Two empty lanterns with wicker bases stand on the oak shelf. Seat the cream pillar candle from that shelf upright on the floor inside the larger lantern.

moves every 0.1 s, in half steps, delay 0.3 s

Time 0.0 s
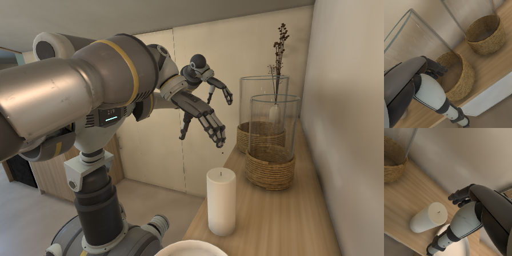C518 R505541351500600500591500458081t513490603i518589604m503590605r489590602l476588586e445511291 L529540457500600500409500541081t513510603i518411604m503411605r489410602l476412586e476546519

hold
R497494501 L497494501
R497478501499500497500e498504506 L497480501499500497500e495484502
R495462502e490500513 L495464502e489464506
R494452504e484488519 L492452503e483442510
R494446504e481480520 L495446502e481426514
R500446500500500500500e483478521 L500446500500500500500e479418515
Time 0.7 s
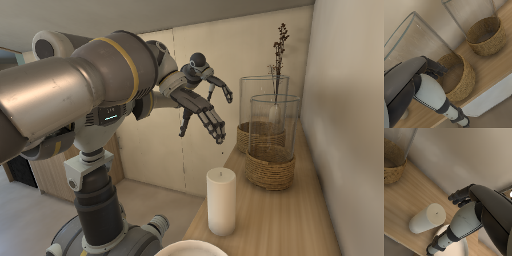C518 R505537351501600500591499458081t513490603i518589604m503590605r489590602l476588586e445512292 L529537457501600499409501541081t513510603i518411604m503411605r489410602l476412586e475545519

R503454499e482476519 L503452499e477420515
R501456498e482472519 L501456498e474418516
R500458500e483472517 L501458498e474414516
R502462501e485474516 L501462498e473410515
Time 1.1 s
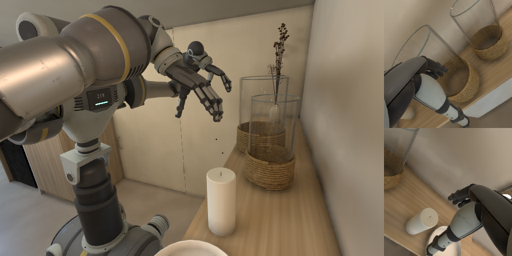C518 R503525351501600500591499458081t513490603i518589604m503590605r489590602l476588586e441507296 L528525458502600499409502541081t513510603i518411604m503411605r489410602l476412586e472530522

R503468499e486476514 L503466499e471410514
R503468499e488476515 L503468499e469400513
R503466499e490476515 L502466501e466386510
R503464499e492478516 L502462501500500500500e468384505
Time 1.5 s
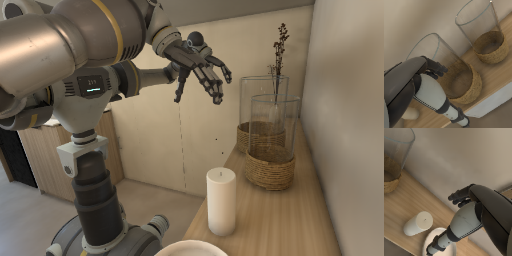C518 R504516351501600500591499459081t513490603i518589604m503590605r489590602l476588586e438501300 L528516458502600499409502541081t513510603i518411604m503411605r489410602l476412586e466510525

R503466499501500503500e494482515 L503464499499500502500e478396500
R503472497e496486516 L503470497e486414497
R504482500e495494513 L505480498e491434496
Re500508511 L503492499500500500500e497464497
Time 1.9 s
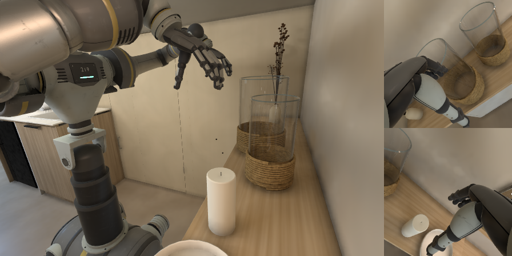C518 R504509351501600500591499458081t513490603i518589604m503590605r489590602l476588586e435496303 L528509458501600500409501541081t513510603i518411604m503411605r489410602l476412586e459486528

Le501492498
hold
L503498499500500500500
R498496499
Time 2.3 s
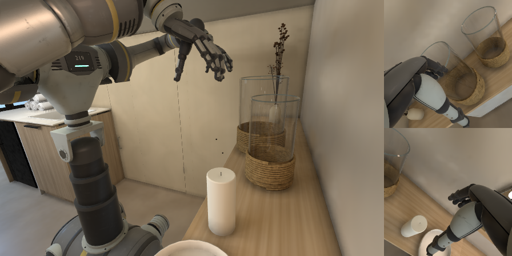C518 R504506351500600500591500458081t513490603i518589604m503590605r489590602l476588586e435495306 L529505458500600500409500541081t513510603i518411604m503411605r489410602l476412586e457471527

Lt501497501i500495498m500494499r500495498l499497498
Lt503485501i502491496m500484495r498483492l496494496
Lm500482493r498483492
Li502493496m500484493r498485492l497495496
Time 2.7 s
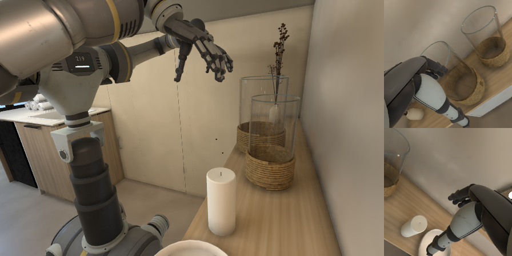C518 R504506351500600500591500458081t513490603i518589604m503590605r489590602l476588586e435496306 L529505457500600500409500541081t513510603i518411604m503410605r489410602l476412586e457471527

Li501493496m500490496r499492495l498495495
Lt500499500i501493496m500493497l498495495
Li501493496m500494498
Li501493495m500494497l498495496
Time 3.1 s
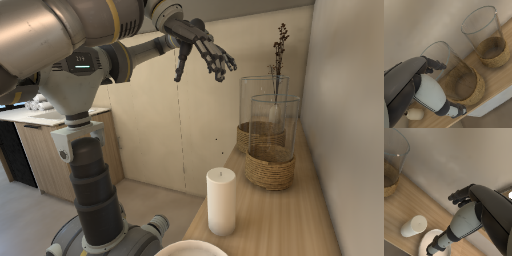C518 R505506351500600500591500458081t513490603i518589604m503590605r489590602l476588586e435496306 L529505457500600500409500541081t515496604i520403601m503390598r487390593l473407582e457471527

Li501493495
Li501493495l499498498
Li501493495
Li500494495
